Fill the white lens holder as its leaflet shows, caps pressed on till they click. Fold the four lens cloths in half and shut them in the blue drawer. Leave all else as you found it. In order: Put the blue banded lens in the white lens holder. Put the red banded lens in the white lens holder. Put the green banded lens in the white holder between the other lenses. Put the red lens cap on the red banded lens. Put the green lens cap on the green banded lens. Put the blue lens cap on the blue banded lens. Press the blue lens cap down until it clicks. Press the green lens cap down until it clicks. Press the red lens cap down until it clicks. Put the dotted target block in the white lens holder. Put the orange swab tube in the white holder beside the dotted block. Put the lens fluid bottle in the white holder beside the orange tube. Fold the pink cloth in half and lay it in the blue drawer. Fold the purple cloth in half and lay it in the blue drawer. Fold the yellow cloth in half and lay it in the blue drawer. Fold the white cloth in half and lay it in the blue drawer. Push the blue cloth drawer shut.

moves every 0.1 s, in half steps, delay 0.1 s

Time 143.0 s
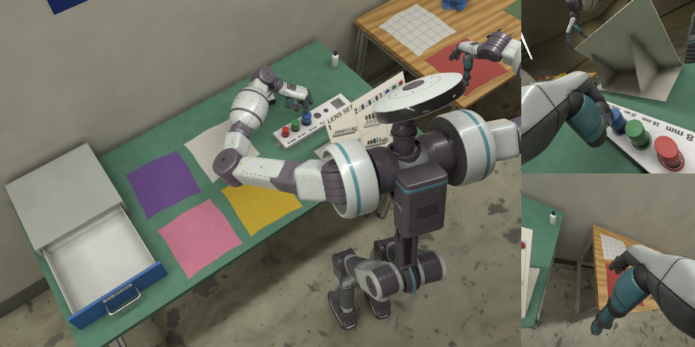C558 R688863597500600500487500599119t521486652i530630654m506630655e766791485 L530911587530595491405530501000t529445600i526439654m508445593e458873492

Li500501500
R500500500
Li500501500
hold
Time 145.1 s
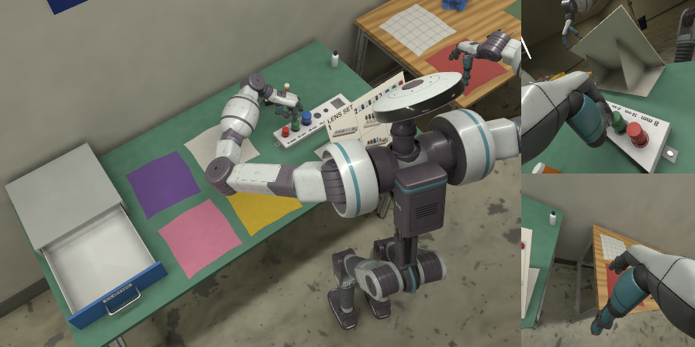C558 R688864598500600500487500599119t521486652i530630654m506630655e766791485 L519912579528596492404528501000t529446600i526441654m508445593e451872482

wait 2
L500502500
hold
L500504500
hold
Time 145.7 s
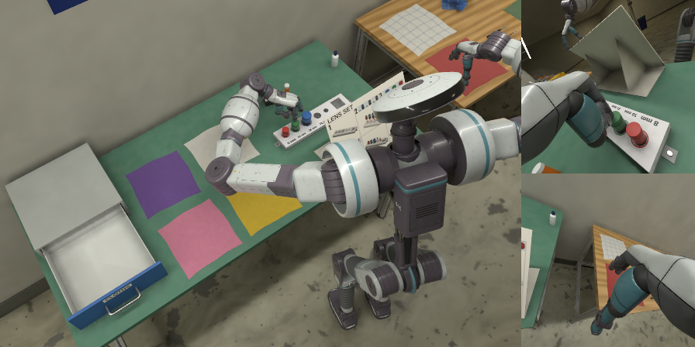C558 R688864598500600500487500599119t521486652i530630654m506630655e766791485 L519912579528596492404528501000t529446600i526441654m508445593e451872481

L500504500498500499500
hold
L500504500
hold
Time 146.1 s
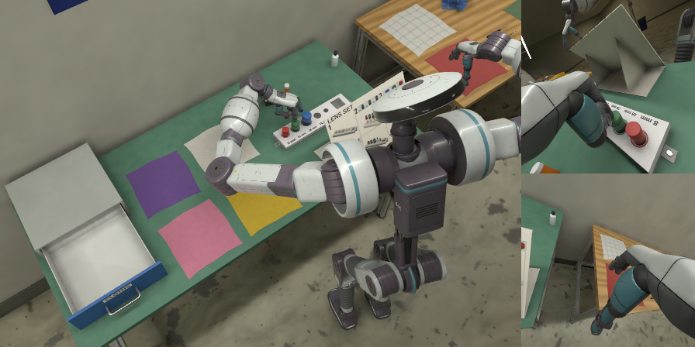C558 R688864598500600500487500599119t521486652i530630654m506630655e766791485 L519913579528595491404529501000t529446600i526441654m508445593e452872482

L500504500e497494501
hold
L498504499
L500506500i500499500
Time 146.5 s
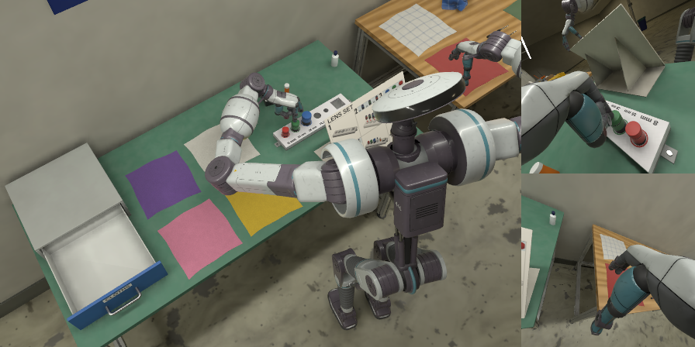C558 R688864598500600500487500599119t521486652i530630654m506630655e766791485 L519913579528595491404529501000t529446600i526441654m508445593e451871482

L500506500
L500508500
hold
L500508500i500498501
L500510500
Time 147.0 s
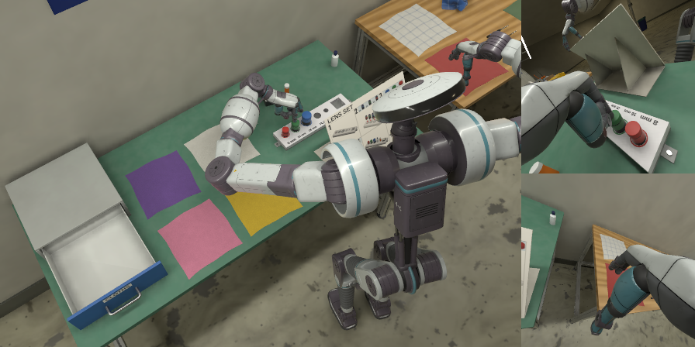C558 R688864598500600500487500599119t521486652i530630654m506630655e766791485 L519913579529595491404529501000t529446600i526441653m508445593e451872482

hold
L498512499i499500500
hold
L500514500
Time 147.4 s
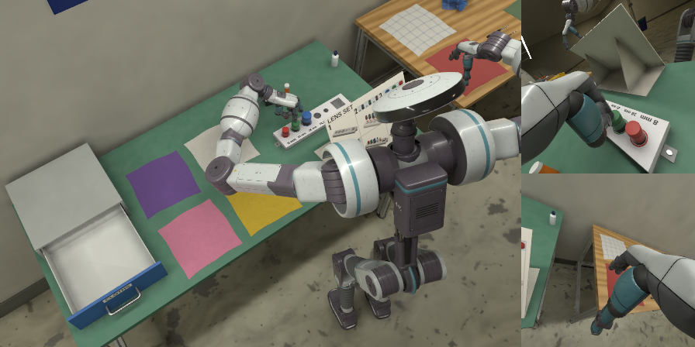C558 R688864598500600500487500599119t521486652i530630654m506630655e766791485 L519914579529595491404529501000t529446600i526440654m508445593e451872482

L500514500
L500516500
Li500501500
L500518500
L500518500499500502500
L500520500
Li500502499
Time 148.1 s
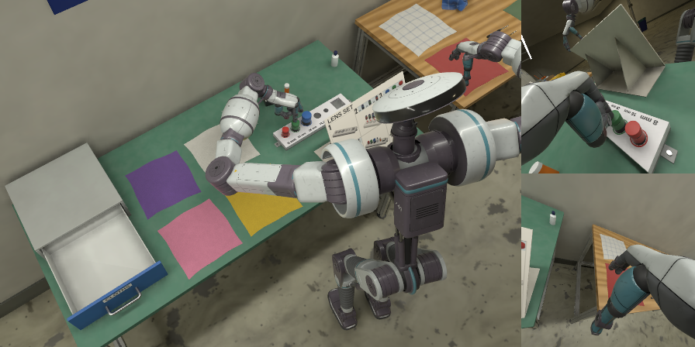C558 R688864598500600500487500599119t521486652i530630654m506630655e766791485 L519913579529595491404529501000t529445600i526439654m508445593e452872482

L499502502500500500500
Li500503499
hold
R500500500 Li500500501
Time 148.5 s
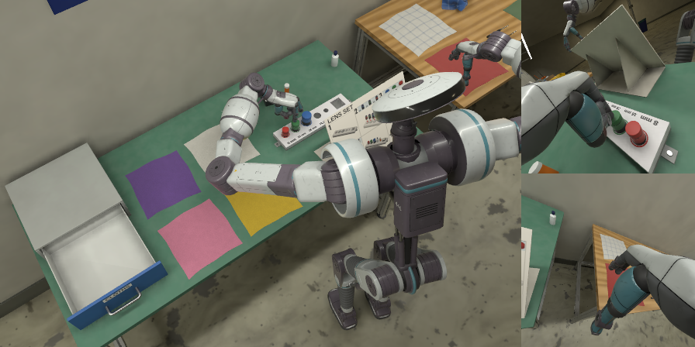C558 R688864598500600500487500599119t521486652i530630654m506630655e766791485 L519913579530595490405530501000t529445600i526441653m508445593e452872482

hold
hold
L501496498
L499490497
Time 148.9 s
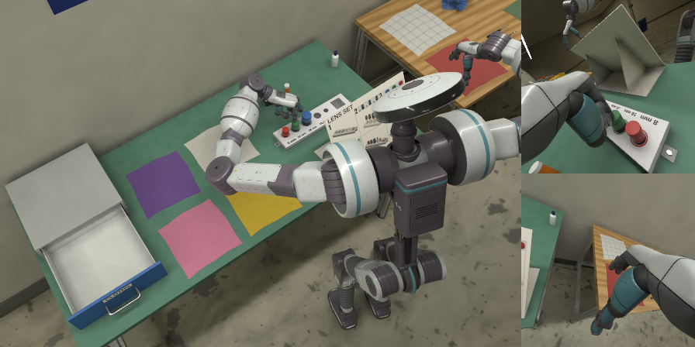C558 R688864598500600500487500599119t521486652i530630654m506630655e766791485 L519913579529595491404529501000t529446600i526440654m508445593e452872482

L494488494502500501500
L488490490
L477496483
L472498477
